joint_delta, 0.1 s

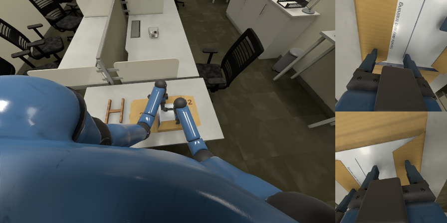R joints -39 17 85 0 -98 102, 449 77 33, 5 3 -100, -89 -44 -6, 76. L joints 2 16 85 1 -103 -65, 527 225 30, -3 -2 -100, -89 -45 4, 76. Torso joints 652. Base. Camera 89 22 808, 44 16 -88, 34 -94 0

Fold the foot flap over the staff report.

R500497494501505500501 L504509479504502495501 B500500500
